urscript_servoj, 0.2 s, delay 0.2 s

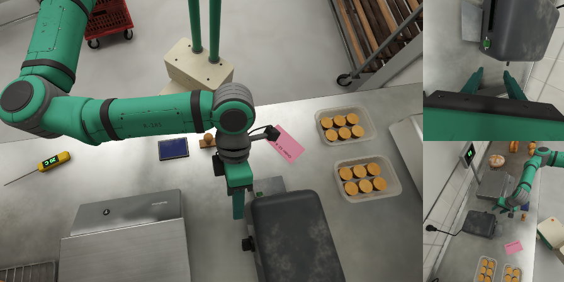R joints -28 86 -82 100 56 -93 169, 325 670 1040, 37 37 -85, 60 60 53, 60. Camera 395 646 1617, -28 -20 -94, -58 81 0
servoj([-0.4949, 1.5097, -1.4375, 1.7381, 0.9810, -1.6258, 2.9562])
rq_move(136)

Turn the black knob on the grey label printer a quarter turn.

servoj([-0.5453, 1.4694, -1.4868, 1.5391, 0.9278, -1.4909, 2.8632])
rq_move(255)
